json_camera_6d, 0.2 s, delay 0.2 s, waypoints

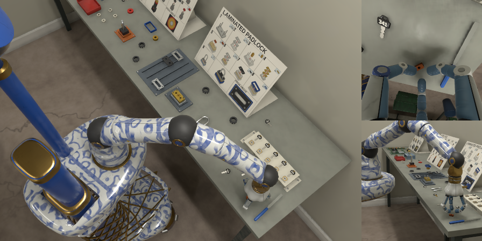R 280 305 1272, -1 49 87, 40 80 -44, 24, tips 0 -20 133, 17 10 133, -17 10 133. Base. Camera 1285, 0 -49 -87
{"arm": {"position": [0.280, 0.305, 1.272], "rotation": [0.916, -0.344, 0.205, 0.400, 0.802, -0.444], "gripper": 0.024, "thumb": [0.000, -0.020, 0.133], "index": [0.017, 0.010, 0.133], "middle": [-0.017, 0.010, 0.133]}, "base": [0.000, 0.000, 0.000]}

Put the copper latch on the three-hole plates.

{"arm": {"position": [0.278, 0.313, 1.294], "rotation": [0.916, -0.344, 0.205, 0.400, 0.802, -0.444], "gripper": 0.023, "thumb": [0.000, -0.019, 0.132], "index": [0.017, 0.010, 0.133], "middle": [-0.018, 0.010, 0.133]}, "base": [-0.001, 0.000, 0.000]}
